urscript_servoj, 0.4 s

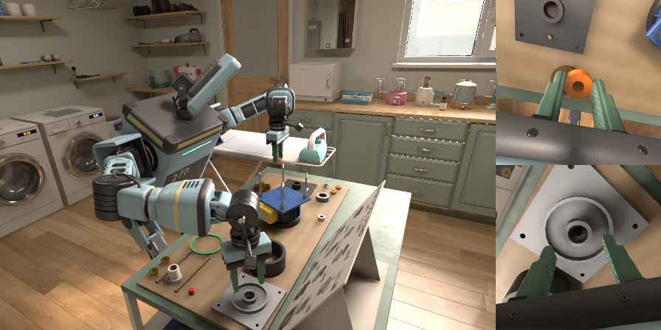R joints 132 46 -105 74 100 -86 -115, 610 -360 71, 0 0 -100, -63 -78 0, 55. L joints 147 45 -99 117 112 -91 72, 427 186 172, 0 1 -100, 1 -100 -1, 30. Torso joints 360. Base. Camera 931 -845 633, -49 78 -39, 86 52 -5
servoj([2.3062, 0.7987, -1.8339, 1.2831, 1.7391, -1.4996, -2.0022]) # right
rq_move(127) # right
servoj([2.5734, 0.7818, -1.7209, 2.0502, 1.9499, -1.5966, 1.2555]) # left
rq_move(185) # left
set_torso([0.360])
set_base([0.000, 0.000, 0.0000])

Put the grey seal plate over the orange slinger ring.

servoj([2.3064, 0.7985, -1.8334, 1.2823, 1.7397, -1.4998, -2.0029]) # right
servoj([2.5783, 0.4982, -1.6315, 1.7163, 2.0096, -1.6806, 1.0668]) # left
rq_move(212) # left
